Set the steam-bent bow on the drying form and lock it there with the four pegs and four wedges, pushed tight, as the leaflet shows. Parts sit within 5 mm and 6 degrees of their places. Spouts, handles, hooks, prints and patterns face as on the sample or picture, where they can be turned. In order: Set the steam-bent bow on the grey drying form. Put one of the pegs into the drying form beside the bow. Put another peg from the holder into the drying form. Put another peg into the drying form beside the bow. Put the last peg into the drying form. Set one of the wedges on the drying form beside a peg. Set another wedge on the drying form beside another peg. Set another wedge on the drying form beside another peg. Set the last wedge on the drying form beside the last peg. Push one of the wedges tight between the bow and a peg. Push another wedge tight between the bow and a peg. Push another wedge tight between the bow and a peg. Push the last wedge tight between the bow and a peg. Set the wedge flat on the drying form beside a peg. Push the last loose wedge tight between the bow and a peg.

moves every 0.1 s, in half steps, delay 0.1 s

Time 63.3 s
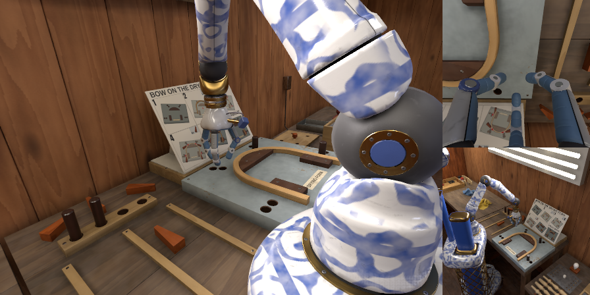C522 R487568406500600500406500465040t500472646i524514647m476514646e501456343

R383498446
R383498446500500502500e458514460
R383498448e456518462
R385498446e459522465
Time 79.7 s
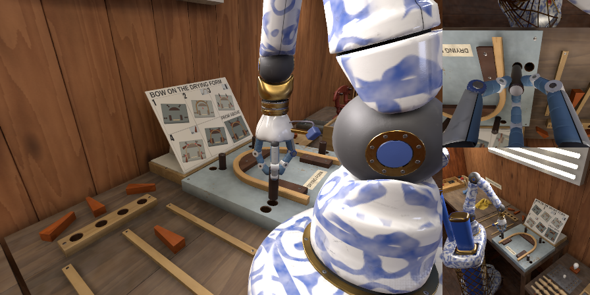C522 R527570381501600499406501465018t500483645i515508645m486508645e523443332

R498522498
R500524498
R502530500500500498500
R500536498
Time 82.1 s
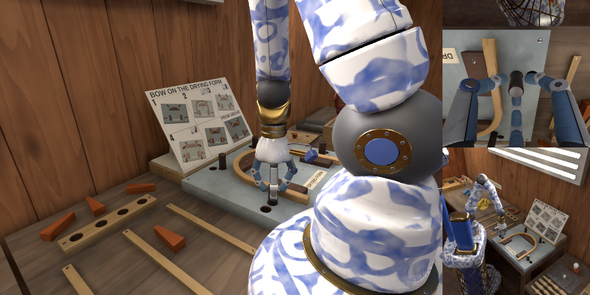C522 R527581381502600499406501465038t500473646i523514646m477514646e516448342

R498472500502502500500
R490458496502510500500
R479454492502522500500i502501500
R460470487502544500500
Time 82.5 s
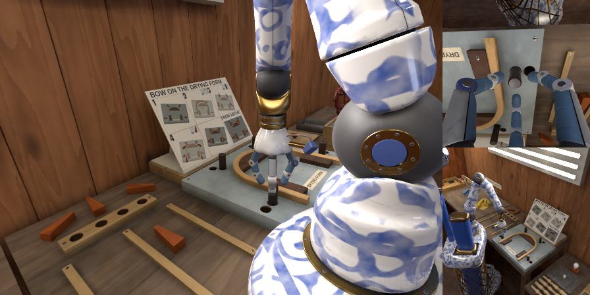C522 R524573380501600501404502473048t500468647i527516647m473516647e520444333

R443492480502566500500e468502464
R431504476502580502500e449512465
R425506473502588502500
R425506473502590502500
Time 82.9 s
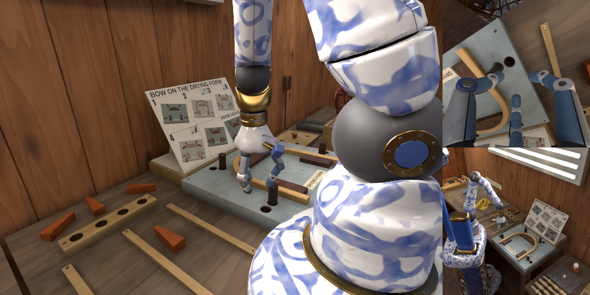C522 R511573376502600501404502528048t500468647i528516647m472516647e510446325

R425508475501588504500
R425508475499588504500
R425508473499590504500
R423508473501590504500e443538444
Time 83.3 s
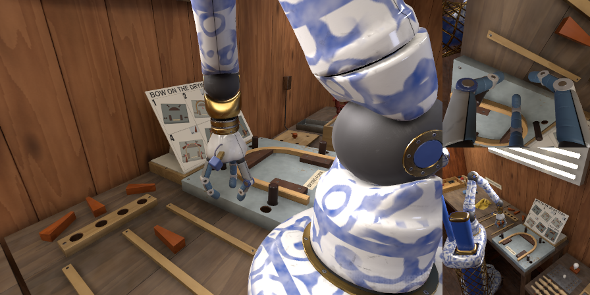C522 R495575370502600500441501580048t500468647i528516647m472516647e498452315

R423508473501590504500e445542440
R423508473501590504500e449546441
R425508475499588504500e454546446
R425508475499588504500e460548449
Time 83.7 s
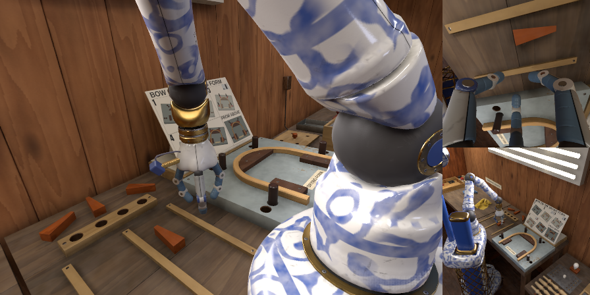C522 R479576364501600500502499600048t500468647i528516647m472516647e487462302

R429510476499584504500e465548454
R443522480499568504500
R460534485500550502500
R479538494500528502500
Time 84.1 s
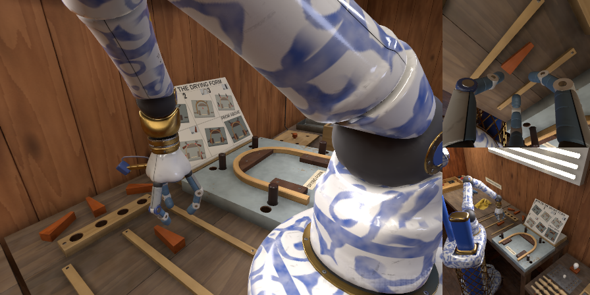C522 R466581360501600500550499587048t500468647i528516647m472516647e479472294

R492532499500510502500
R500518500500502502500
hold
R500500500
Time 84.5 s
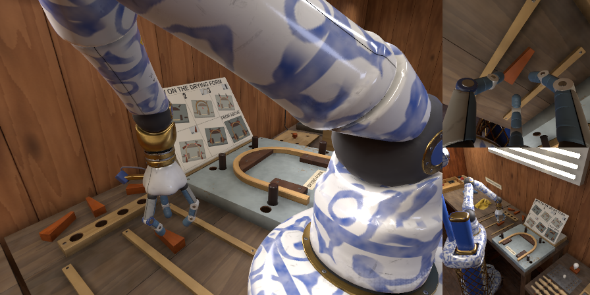C522 R465585360500600500554500584048t500468647i528516647m472516647e477474295

R500500500500500500500
hold
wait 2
R502512500
R502524500
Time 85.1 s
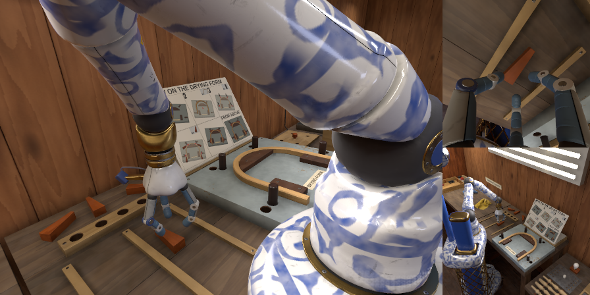C522 R465585360500600500554500584048t500468647i528516647m472516647e477474296

R500534500498500500500
R500538500e480526509
R502536500
R500528500t500503500i498498500m503498500
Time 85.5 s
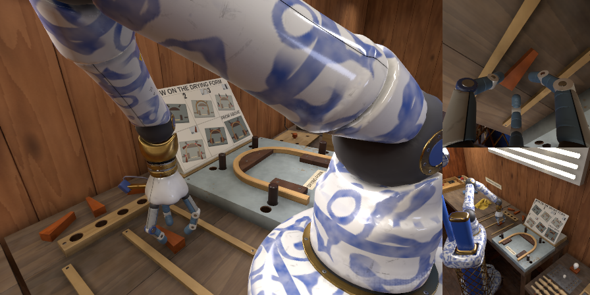C522 R465593360500600499554501584048t500468647i528516647m472516647e473479298

R500518500t500505500i496497500m504497500
R500508500t500505500i496497500m504497500
Rt500505500i496498500m505497500
R500500500t500501500i495498500m505497500
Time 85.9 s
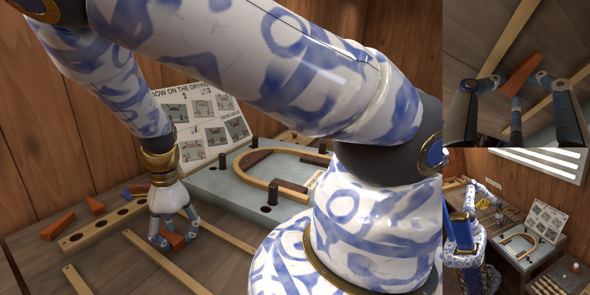C522 R465596360500600499554501584040t500472647i525514647m476514647e472481299

Ri499500500m505497500
Ri501500500m505496500
Rt500505498i497497498m503497498
Rt500509497i491494496m507495496
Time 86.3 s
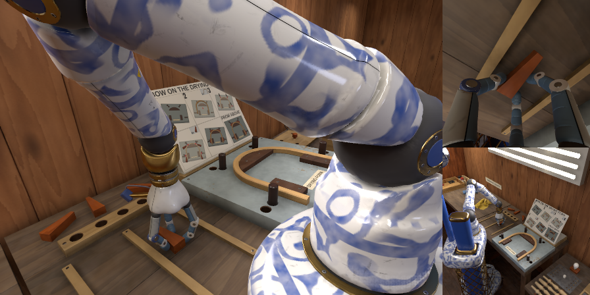C522 R465596360500600499554501584036t500472647i523514647m480512648e472481299

Rt500513495i486491494m511492493
Rt500513495i489492495
Rt500513495i494493497m507491496
Ri499493499m502491498
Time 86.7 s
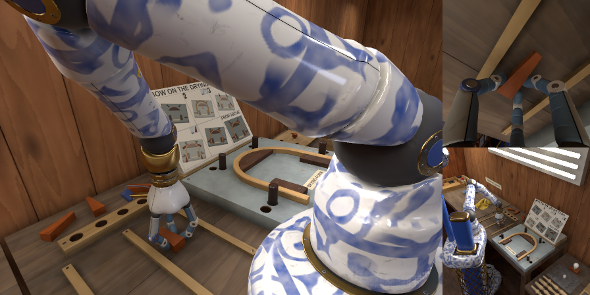C522 R465596360500600499554501584025t500473646i513511643m488512643e472481299

R500498500t500512496i500493499m500491499
R500486500
R500466500t500513495i500492498m500489498
R500436500
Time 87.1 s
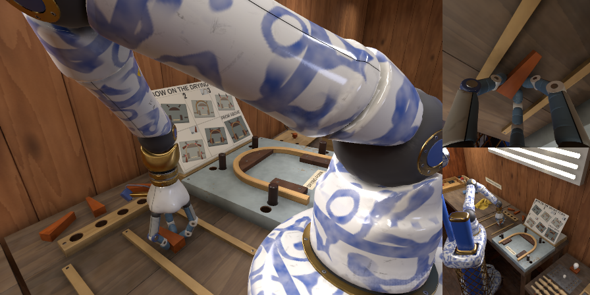C522 R465594360500600499554501584025t500473647i514511644m487511644e474478298

R506412503502500500500i501492499m499490498
R520410512e541452483
R539422521i502492500m498489499e535458496
R565448537e526464525
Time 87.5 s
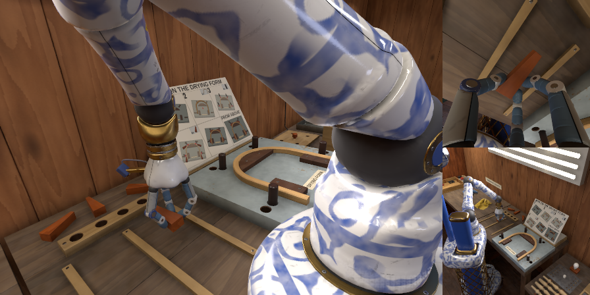C522 R468577361499600500554500584025t500472647i514510644m487510644e482468295

R591472552498498500500i503491499e516468549
R605486562
R609492563
R611494563498498498500
